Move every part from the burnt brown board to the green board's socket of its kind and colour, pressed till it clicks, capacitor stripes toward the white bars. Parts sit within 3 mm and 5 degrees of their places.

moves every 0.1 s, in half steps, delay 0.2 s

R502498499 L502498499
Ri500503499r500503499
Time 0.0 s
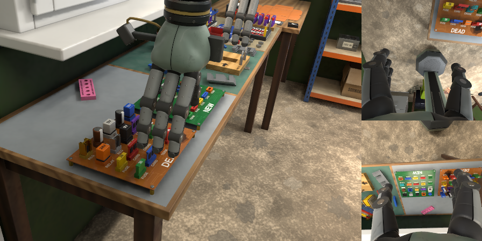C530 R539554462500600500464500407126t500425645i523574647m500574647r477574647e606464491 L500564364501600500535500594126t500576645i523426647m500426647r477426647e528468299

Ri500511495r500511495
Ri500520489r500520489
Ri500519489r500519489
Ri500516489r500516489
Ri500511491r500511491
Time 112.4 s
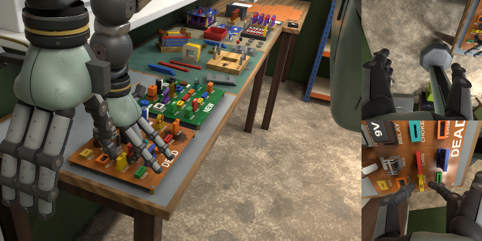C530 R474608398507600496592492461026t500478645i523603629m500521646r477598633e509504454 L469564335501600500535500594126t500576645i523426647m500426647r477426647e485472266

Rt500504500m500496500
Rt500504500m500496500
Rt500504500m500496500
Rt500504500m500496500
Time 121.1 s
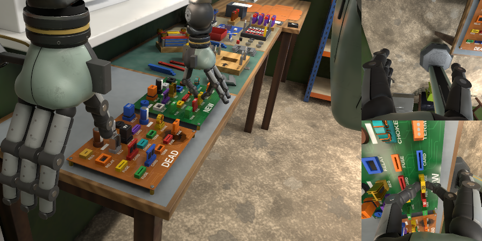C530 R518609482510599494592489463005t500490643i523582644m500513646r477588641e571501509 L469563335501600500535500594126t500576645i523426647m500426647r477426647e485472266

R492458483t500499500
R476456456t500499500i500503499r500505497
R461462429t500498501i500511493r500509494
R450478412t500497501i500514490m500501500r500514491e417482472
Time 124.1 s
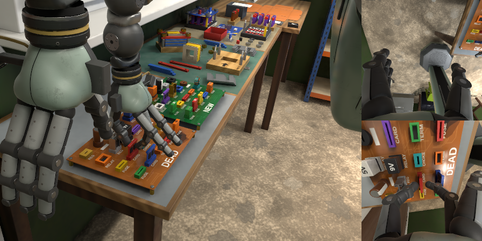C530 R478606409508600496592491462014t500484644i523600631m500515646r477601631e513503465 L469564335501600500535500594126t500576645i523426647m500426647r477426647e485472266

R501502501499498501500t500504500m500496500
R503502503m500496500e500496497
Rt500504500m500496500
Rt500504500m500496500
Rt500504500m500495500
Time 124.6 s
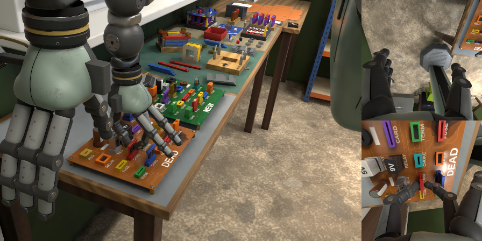C530 R478607409508600496592491462008t500486644i523602630m500512646r477600631e514503465 L469563335501600500535500594126t500576645i523426647m500426647r477426647e485472266

Rt500499500m500495500
Rt500504498i500499501m500493497r500502498
Rt500514493i500495504m500479488r500499500
Rt500523488i500494505m500468479r500497503
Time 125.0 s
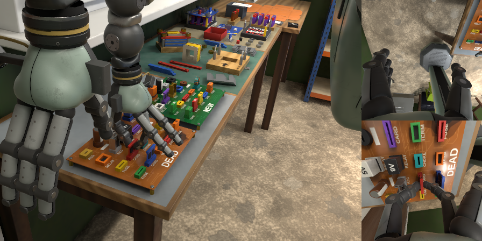C530 R478607409508600496592491462003t500489645i523602629m500509647r477600631e514502465 L469564335501600500535500594126t500576645i523426647m500426647r477426647e485471266

Rt500524486i500494505m500467477r500495504
Rt500524487i500494505m500466477r500495504
Rt500523487i500494505r500495504
Ri500493505r500495503
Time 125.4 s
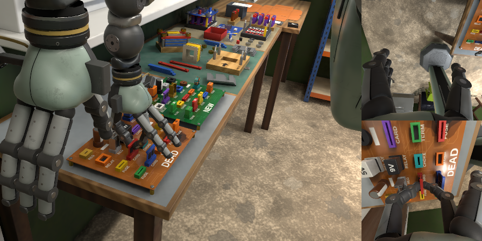C530 R478607409508600496592491462000t500490644i523597634m500507646r477596635e514503465 L469564335501600500535500594126t500576645i523426647m500426647r477426647e485471266

R503494500i500494504
Rr500497502
Ri500496502r500494503
hold
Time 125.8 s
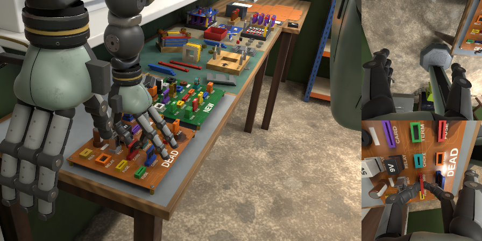C530 R478607409508600496592491462000t500491644i523589640m500507646r477589640e514503465 L469564335501600500535500594126t500576645i523426647m500426647r477426647e485471266

Ri500496502r500496502
Ri500495502r500495502
R501490501
R501486501i500495502r500496502
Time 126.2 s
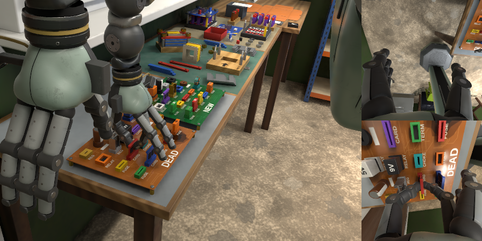C530 R478607409508600496592491462000t500491644i523585642m500507646r477584643e514503465 L469564335501600500535500594126t500576645i523426647m500426647r477426647e485471266

R501480501
R503476500
R503476500
R503478500
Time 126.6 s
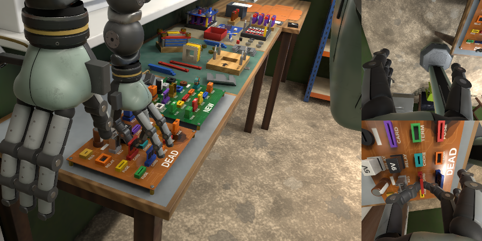C530 R478605409508600496592491462000t500491644i523579644m500507646r477579645e514502465 L469564335501600500535500594126t500576645i523426647m500426647r477426647e485471266

R506474509
R512470524
R521472547
R532478573499500499500
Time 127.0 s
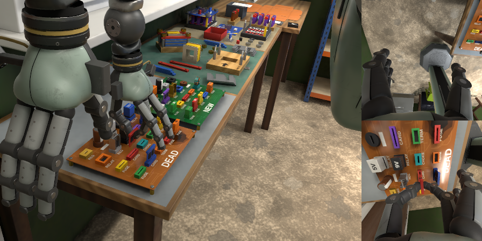C530 R479599410508600496592491462000t500491644i523579644m500507646r477579645e515498466 L469564335501600500535499594126t500576645i523426647m500426647r477426647e485471266

R539488588
R540496595
R540498595500500497500e556490560
R540498595e559492557
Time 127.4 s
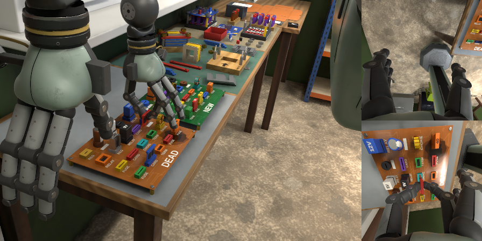C530 R484596424508600495592491462000t500491644i523579644m500507646r477579645e523495478 L469564335501600500535499594126t500576645i523426647m500426647r477426647e485471266

R540500595500500497500e562496554
R540500595499500496500e562496549
R540498595e562496543
R540498595500500497500e560500539
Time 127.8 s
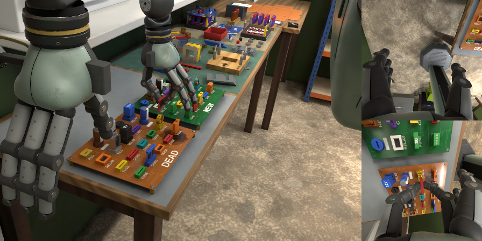C530 R492596444509599495592489462000t500491644i523579644m500507646r477579645e537494491 L469564335501600500535500594126t500576645i523426647m500426647r477426647e485471266

R541500594500500497500e559500535
R541500594e562498532
R537504590
R536510585501500499500
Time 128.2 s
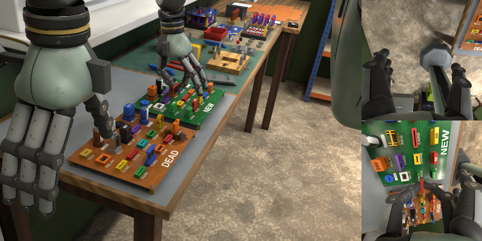C530 R500596465512599494592487463000t500491644i523579644m500507646r477579645e551493501 L469563335501600500535500594126t500576645i523426647m500426647r477426647e485471266

R530520568
R521530547t500522488i500499501m500465476r500499500
R512532524
R506526509
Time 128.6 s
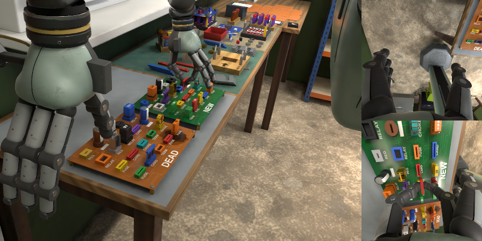C530 R508599484512599494592486463000t500491644i523579644m500507646r477579645e562495506 L469563335501600500535500594126t500576645i523426647m500426647r477426647e485472266

R501514501500500500500
hold
R500500497
hold
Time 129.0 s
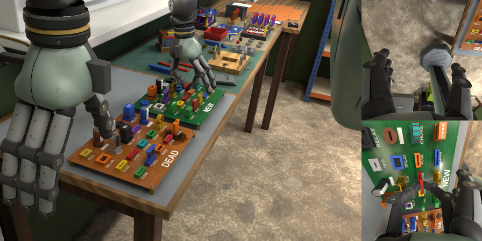C530 R509604486513599494592486463000t500491644i523578645m500507646r477578645e563498506 L469563335501600500535500594126t500576645i523426647m500426647r477426647e485472266

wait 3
R500498497
hold
hold
R501500499
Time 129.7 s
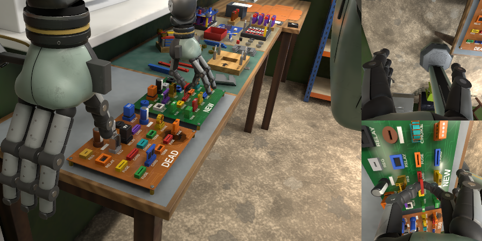C530 R508604486513599494592486463000t500491644i523578645m500507646r477578645e562498506 L469563335501600500535500594126t500576645i523426647m500426647r477426647e485472266

hold
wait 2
R503500500
R503504500
R503510500
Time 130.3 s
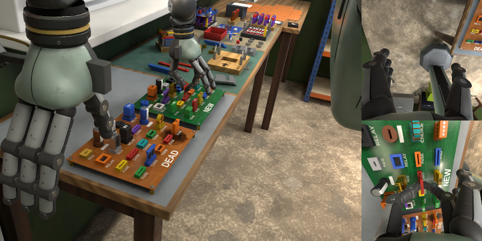C530 R508605486513599494592486463000t500491644i523578645m500507646r477578645e562498506 L469563335501600500535500594126t500576645i523426647m500426647r477426647e485472266

R501512499
R501512499
R503514500
R503518500
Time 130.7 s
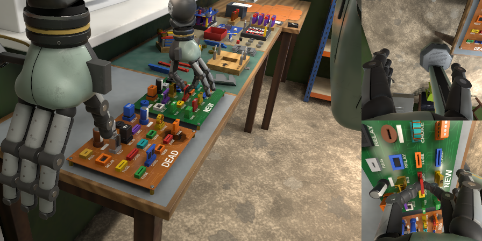C530 R508606486513599494592486463000t500491643i523578645m500507646r477578645e562499506 L469563335501600500535500594126t500576645i523426647m500426647r477426647e485472266

R501522499
R500520500
R501518499
R503520500
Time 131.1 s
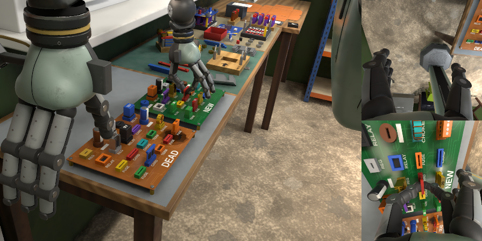C530 R508608486513599494592486463000t500492643i523578645m500508646r477578645e561500506 L469563335501600500535500594126t500576645i523426647m500426647r477426647e485472267

R503520500500500500500
R503518500
R504512499
R504506499
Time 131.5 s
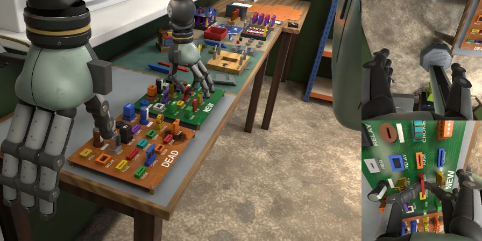C530 R508608486513599494592486462000t500493642i523578645m500509645r477578645e561500506 L469563335501600500535500594126t500576645i523426647m500426647r477426647e485472267

R504502499
R504500499
hold
R501500499
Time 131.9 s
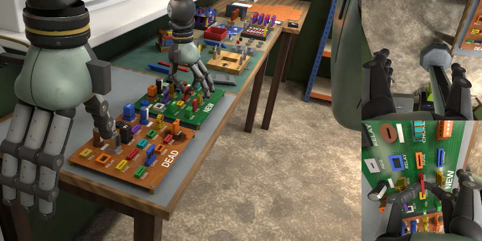C530 R508608486513599494592486463000t500493643i523578645m500508646r477578645e561500506 L469564335501600500535500594126t500576645i523426647m500426647r477426647e485472267

hold
hold
R501498499501500501500
R501496499501500504500
hold
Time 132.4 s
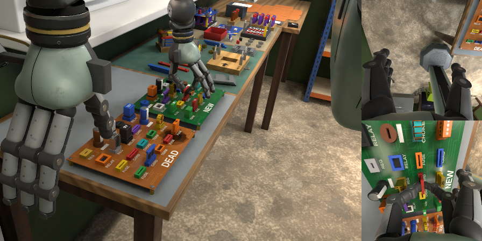C530 R508607486513599494592486463000t500492643i523578645m500508646r477578645e561500506 L469563335501600500535500594126t500576645i523426647m500426647r477426647e485472266

R501496499
hold
hold
R501498499t500511494m500481490
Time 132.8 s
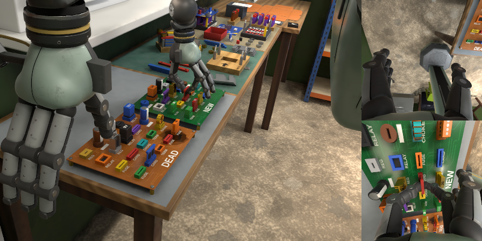C530 R508607486511599495592488462000t500492643i523578645m500508646r477578645e562500506 L469563335501600500535500594126t500576645i523426647m500426647r477426647e485472266

R501500499t500500499m500499500
Rt500499500m500501500
hold
R501500499t500499500m500500499
R501498499
R501496499t500495500i500502499m500504500r500502499
R500490497t500489501i500513493m500510500r500512494e494490497
R499474493t500488501i500514492m500511500r500517491
R492458483t500492501i500514492m500507500r500516490
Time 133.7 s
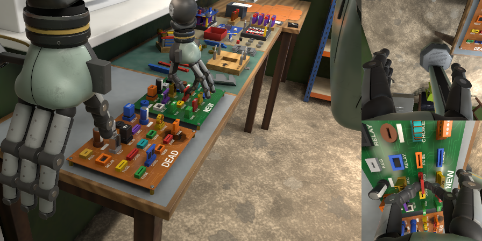C530 R508607486511599495592488463005t500489643i523578645m500511646r477578645e562500506 L469563335501600500535500594126t500576645i523426647m500426647r477426647e485472266

R476456456i500512491r500511492
R460466427501500501500i500510492r500508493
R449480413503502503500t500499500i500507494r500506495
R446494407503500506500e431492467
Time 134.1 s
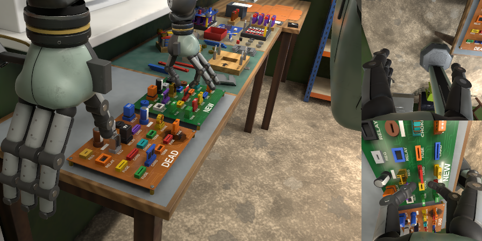C530 R506600481511599495592488463025t500479645i523595636m500521646r477596635e561496505 L469563335501600500535500594126t500576645i523426647m500426647r477426647e485472266

R446498405503500509500i500502498r500502498
R447498406503500509500r500501499
R449498405503500509500i500501499
R447500406503500509500
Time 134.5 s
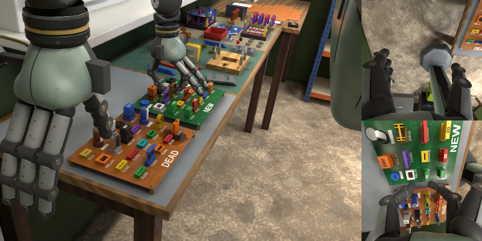C530 R494598462507600497592492462026t500478645i523602630m500521646r477602630e546494498 L469563335501600500535500594126t500576645i523426647m500426647r477426647e485472266

R447500406503500509500
R447498409501500507500e433502437
R452504413500500506500e437504433
R456512423501500504500
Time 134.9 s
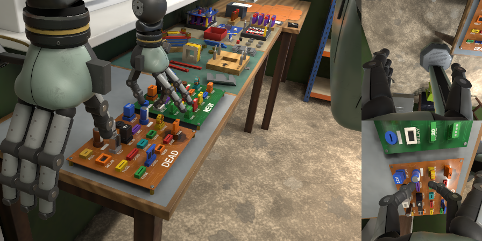C530 R482598442501600499592499462026t500478645i523602629m500521646r477602629e531496487 L469563335501600500535500594126t500576645i523426647m500426647r477426647e485472266

R470524446
R485530470
R496530490
R501522499
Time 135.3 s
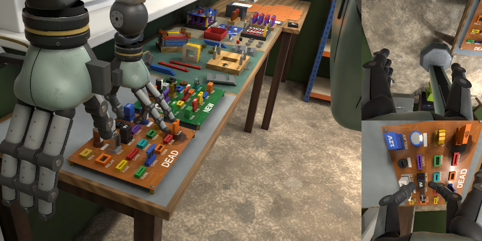C530 R473601425499600501592501462026t500478645i523602629m500521646r477602629e520498474 L469564335501600500535500594126t500576645i523426647m500426647r477426647e485471266

R504510501
hold
R501498501
hold
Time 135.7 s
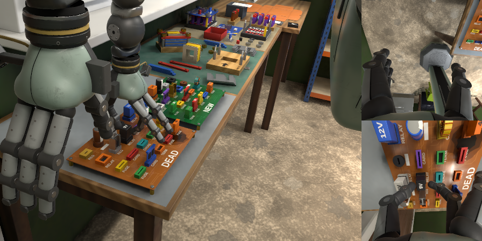C530 R472606424499600500592501462026t500478645i523602629m500521646r477602629e518501472 L469563335501600500535500594126t500576645i523426647m500426647r477426647e485471266

Rt500501500m500499500
R503500503499500501500t500504500m500496500
hold
R503500503t500504500m500496500
Rt500504500m500496500
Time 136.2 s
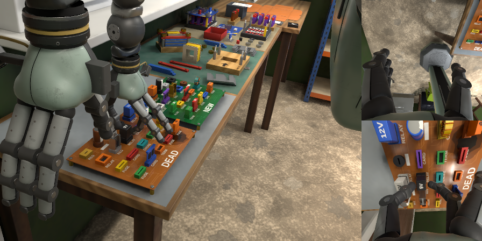C530 R472606424498600500592501462024t500479645i523602629m500520646r477602629e518501473 L469564335501600500535500594126t500576645i523426647m500426647r477426647e485471266

Rt500499500m500496500
Rt500505498i500500501m500493497
Rt500518492i500497503m500474487r500496504
Rt500530484i500494505m500460474r500494505
Rt500533481i500494505m500456469r500494505
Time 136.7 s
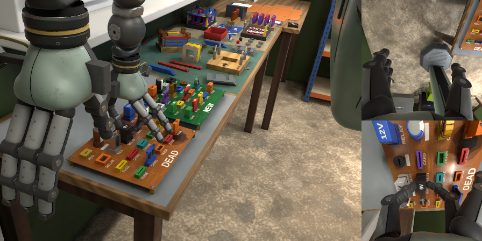C530 R472606424498600500592502462018t500481645i523602629m500516647r477602629e519501473 L469564335501600500535500594126t500576645i523426647m500426647r477426647e485471266

Ri500494505r500494505
Ri500494505r500494505
Rt500531482i500493505r500493505
R504496501i500493505
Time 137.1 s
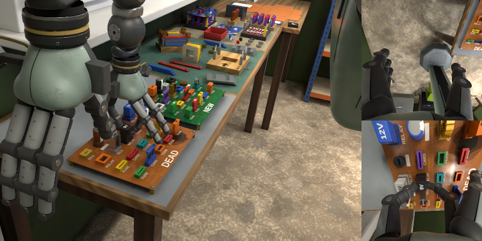C530 R472606424498600500592501462013t500484644i523596634m500514645r477596634e519501473 L469564335501600500535500594126t500576645i523426647m500426647r477426647e485472266

hold
Ri500495503r500495503
hold
Ri500498501r500495503
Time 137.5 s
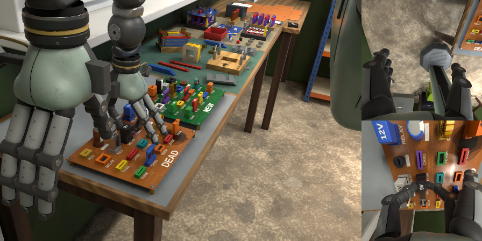C530 R472606424498600500592501462013t500484644i523589640m500514645r477590639e519501473 L469564335501600500535500594126t500576645i523426647m500426647r477426647e485472266

Ri500498501r500496502
R504494501
R504490501i500497501r500497501
R504484501r500497501
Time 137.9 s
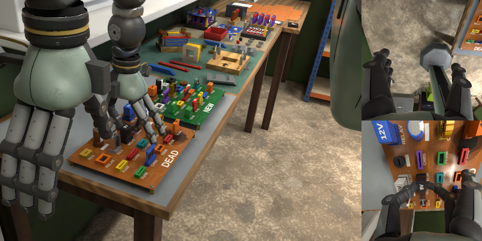C530 R472606424498600500592501462013t500484644i523585642m500514645r477585642e519501473 L469564335501600500535500594126t500576645i523426647m500426647r477426647e485471266

R503476503i500497501r500496502
R501468501i500496502m500456468r500496502
R503464500
R506470509
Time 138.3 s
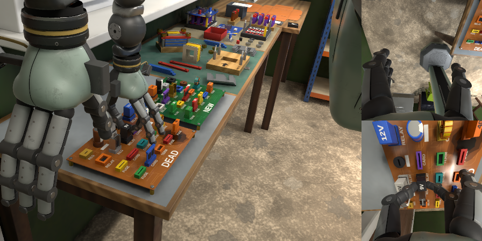C530 R472605425499600500592501462013t500484644i523582643m500514646r477581644e519501474 L469564335501600500535500594126t500576645i523426647m500426647r477426647e485472266

R507464521
R511462545
R520470572
R527482594e553484557
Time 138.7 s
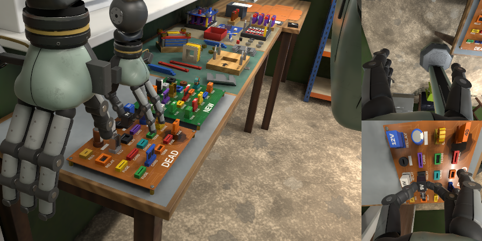C530 R473597427498600500592502462013t500484644i523579645m500515646r477578645e521496476 L469564335501600500535500594126t500576645i523426647m500426647r477426647e485471266

R530492602499500499500e556488554
R530498602e557492550
R530500602500500497500
R528498601
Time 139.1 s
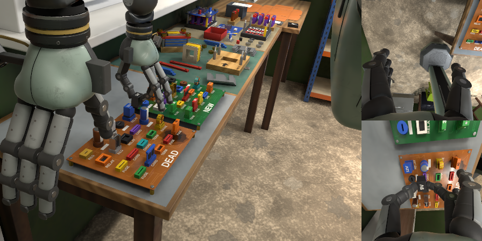C530 R477593445498600499592501462013t500484644i523578645m500515646r477578645e532492487 L469563335501600500535500594126t500576645i523426647m500426647r477426647e485471266

R528498604500500497500
R528498601
R528498601500500497500
R530498602e542498523
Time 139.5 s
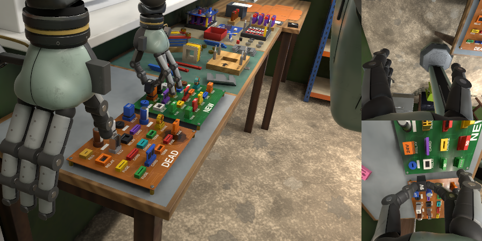C530 R483593467500600499592500462013t500484644i523578645m500515646r477578645e545492497 L469563335501600500535500594126t500576645i523426647m500426647r477426647e485472266

R528498601499500499500e538498519
R528498601e531502515
R528500601501500499500e525504512
R527506597501500499500e521508510
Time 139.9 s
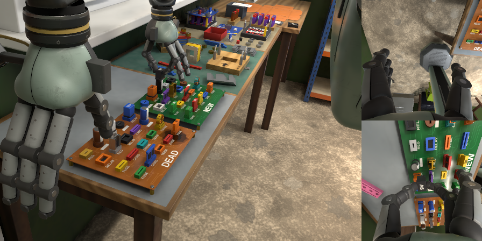C530 R488593486501600498592498462013t500484644i523578645m500515646r477578645e555492502 L469563335501600500535500594126t500576645i523426647m500426647r477426647e485471266

R526516589e513514507
R522528571
R515536547e497530503
R510538524e493532501
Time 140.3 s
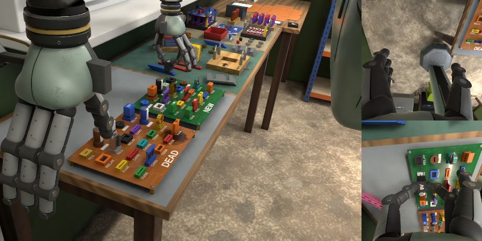C530 R494595510502600498593497462013t500484644i523578645m500515646r477578645e560494505 L469563335501600500535500594126t500576645i523426647m500426647r477426647e485472266

R504530507
R501516499
hold
hold
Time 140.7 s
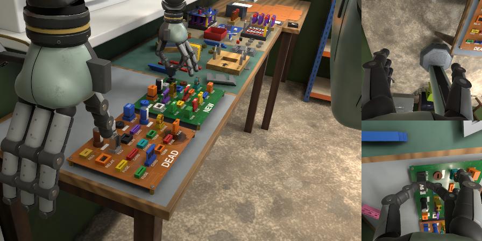C530 R496603517502600498593497462013t500484644i523578645m500515646r477578645e560499506 L469563336501600500535500594126t500576645i523426647m500426647r477426647e485471266

hold
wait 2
R500498497
hold
hold
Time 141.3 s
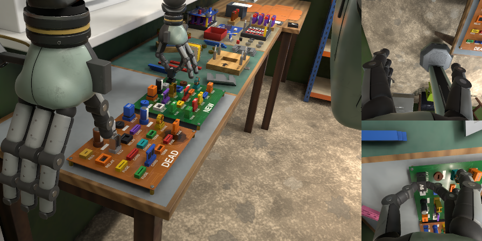C530 R496604517502600498592497462013t500484644i523578645m500515646r477578645e560500506 L469563335501600500535500594126t500576645i523426647m500426647r477426647e485471266

hold
R501500499500502500500
R501502499500504500500
R501504499
R501504499
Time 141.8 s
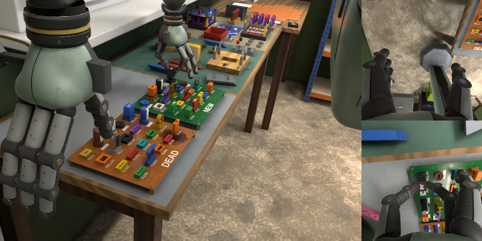C530 R496604517502600498592497462013t500484644i523578645m500515646r477578645e560500506 L469563335501600500535500594126t500576645i523426647m500426647r477426647e485471266

R501506499
R501510499
R500516500
R500522500t500529484i500499500
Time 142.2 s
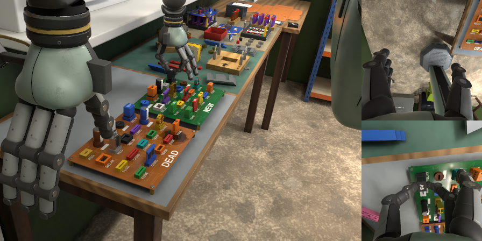C530 R496605517502600498592497460013t500484643i523578645m500515645r477578645e560500506 L469563335501600500535500594126t500576645i523426647m500426647r477426647e485471266

R500526500
R500530500t500530483
R499526501
R500524500
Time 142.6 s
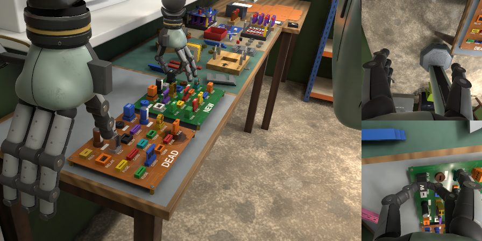C530 R495607517502600498592497460013t500485643i523577645m500516645r477578645e559501505 L469563335501600500535500594126t500576645i523426647m500426647r477426647e485471267

R500524500
hold
R501516499
R501506499
R501502499
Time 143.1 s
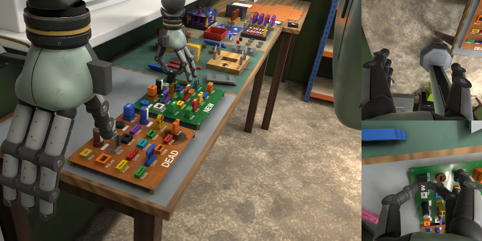C530 R495607517502600498592497460013t500487642i523577645m500517645r477578645e558502505 L469563335501600500535499594126t500576645i523426647m500426647r477426647e485471267

R501498499
R501498499
hold
hold
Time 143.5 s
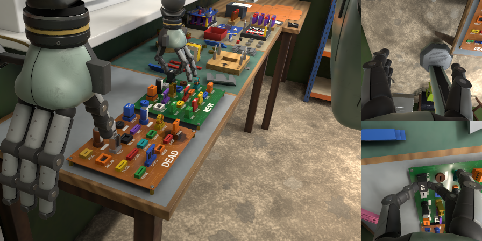C530 R495607517503600498592497460013t500486642i523577645m500516645r477578645e559501505 L469564335501600500535500594126t500576645i523426647m500426647r477426647e485471267

R501498499501500504500
R501496499503500506500
R501494499
hold
Rm500455470
